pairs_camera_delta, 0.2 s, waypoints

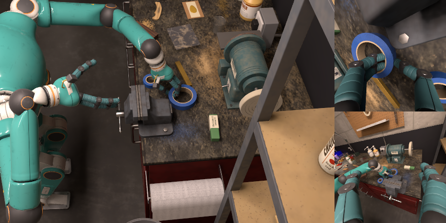R -189 -83 1168, 79 -26 56, 48 82 -30, 126, tips 0 -75 146, 12 74 147, -12 74 147. L 15 -75 1593, 32 64 70, -89 -5 45, 14, tips 0 14 142, 12 -16 144, -12 -17 145. Camera 2060, 3 -57 -82

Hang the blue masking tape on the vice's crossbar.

R: position x=+0 y=+0 z=+0 | L: position x=+0 y=-1 z=-2 rotation rx=-0.1 ry=+0.1 rz=-0.1 grip=-14 thumb thumb_x=+0 thumb_y=-24 thumb_z=-13 index index_x=+0 index_y=+21 index_z=-9 middle middle_x=+0 middle_y=+22 middle_z=-9
